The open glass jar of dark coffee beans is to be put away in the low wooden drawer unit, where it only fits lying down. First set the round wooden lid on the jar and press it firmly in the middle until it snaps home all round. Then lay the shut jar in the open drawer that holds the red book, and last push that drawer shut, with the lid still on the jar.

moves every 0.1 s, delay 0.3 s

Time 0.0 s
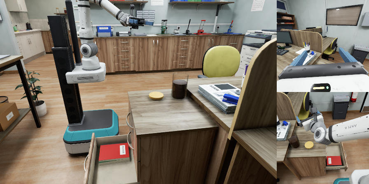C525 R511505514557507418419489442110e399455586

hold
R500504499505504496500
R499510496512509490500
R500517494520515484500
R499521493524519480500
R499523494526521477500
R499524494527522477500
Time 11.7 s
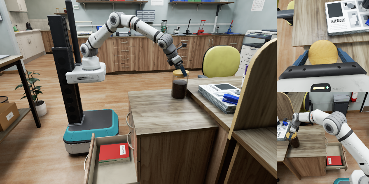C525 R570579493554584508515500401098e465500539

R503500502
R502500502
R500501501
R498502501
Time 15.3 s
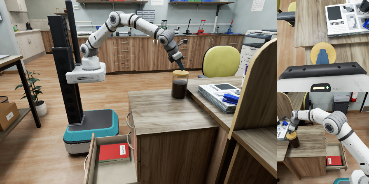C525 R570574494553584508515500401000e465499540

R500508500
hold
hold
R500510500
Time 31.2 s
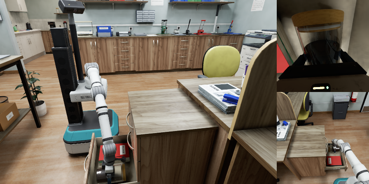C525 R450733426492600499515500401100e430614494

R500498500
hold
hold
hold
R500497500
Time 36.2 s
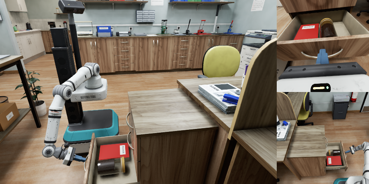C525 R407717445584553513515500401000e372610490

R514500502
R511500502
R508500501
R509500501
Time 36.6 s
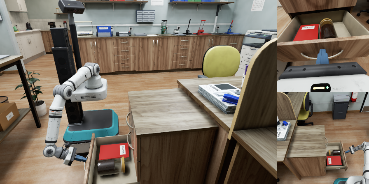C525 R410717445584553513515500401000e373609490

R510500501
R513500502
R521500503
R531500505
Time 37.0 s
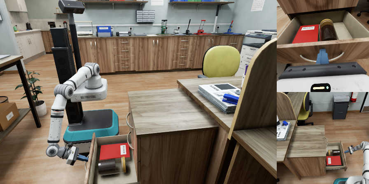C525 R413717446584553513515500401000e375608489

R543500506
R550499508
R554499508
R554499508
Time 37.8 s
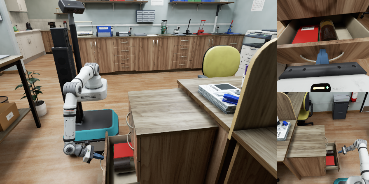C525 R440717450584553512515500401000e393604487

R549499508
R543500507
R537500506
R532500505
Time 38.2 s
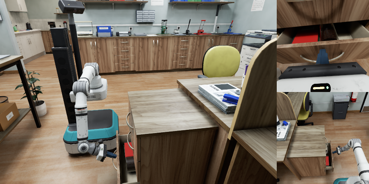C525 R461717453584553513515500401000e407602487

R527500504
R522500504
R516500503
R512500502
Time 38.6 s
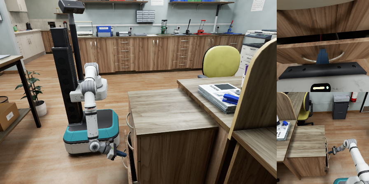C525 R477717455584553513515500401000e418603489

R509500501
R509500501
R509500501
R508500501
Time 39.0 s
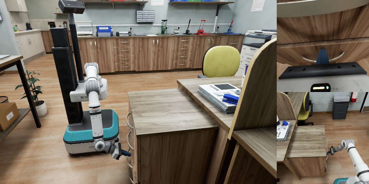C525 R484717456584553513515500401000e423603490

R508500501
hold
hold
R495492499
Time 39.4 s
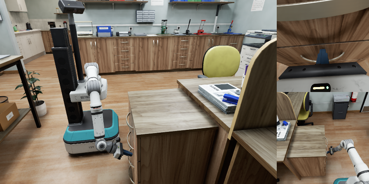C525 R486717456584553513515500401000e424603491

R481484497500500499540
R464476494500500499540
R455474494500500500540
R454472493500500500540
R457474494500500500540
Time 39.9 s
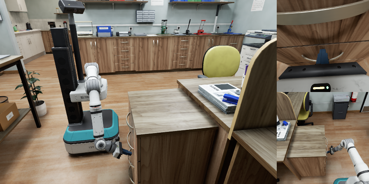C525 R483714456584553513515500401000e423600490

R465479495501500500540
R474485497501500500540
R486492498500499500540
R495497499500499500540
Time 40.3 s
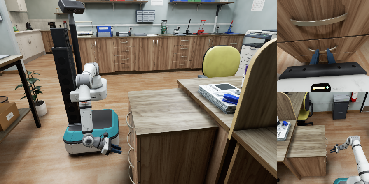C525 R466704453584553512515499401029e410589488

R500499500500500500540
R500500500500500500540
R500500500500500500536
hold
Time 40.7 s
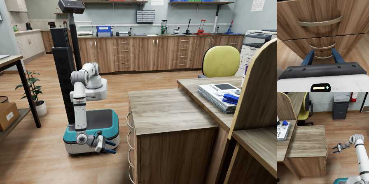C525 R459700452584553513515500401065e405585488

hold
hold
hold
hold
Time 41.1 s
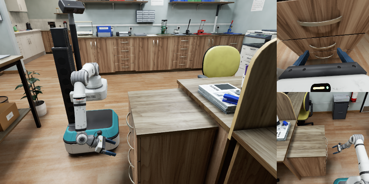C525 R459700452584553513515500401101e405585488

hold
hold
hold
hold
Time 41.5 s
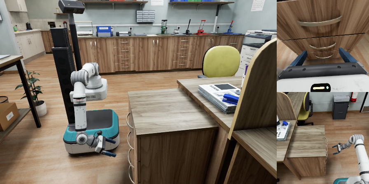C525 R459700452584553513515500401110e405585488

hold
hold
hold
hold
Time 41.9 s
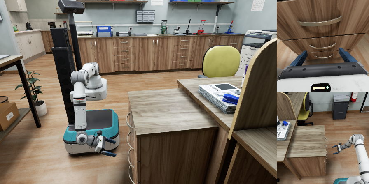C525 R459700452584553513515500401110e405585488

done
